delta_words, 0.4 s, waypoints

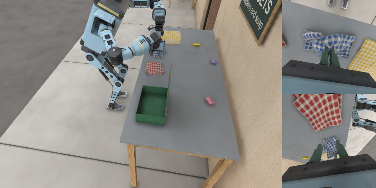R 118 840 1297, 9 86 50, -98 0 17, 44. L 152 886 1532, -1 100 -4, 16 4 99, 8. Base. Camera 973, 0 71 70, 100 0 0

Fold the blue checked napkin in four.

R right 0 tipaway 0 L left 1 up 33 near 7 tipnear 3 tipleft 1 close 4 B500500500
